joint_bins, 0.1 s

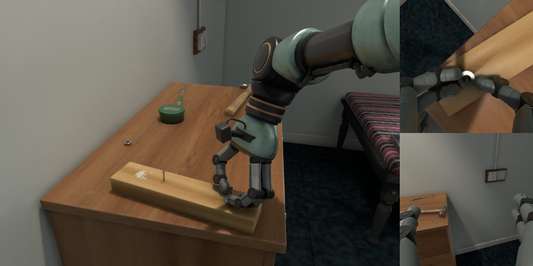R joints 2 24 91 103 -32 11, 624 -257 1172, 85 53 -7, 53 -85 1, 126, tips 0 -75 146, 12 74 147, -12 74 147. L joints -31 60 107 -148 75 22, 295 544 988, -1 36 -93, 100 0 -1, 17, tips 0 19 130, 12 -14 131, -12 -16 129. Torso joints 944. Camera -17 803 1311, 76 -48 -44, -53 -85 1

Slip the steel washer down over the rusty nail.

128 128 128 128 128 128 255 128 128 128 128 128 128 128 128 128 128 128 128 128 128 128 45 128 128 128 128 128 128 128 128 128 128
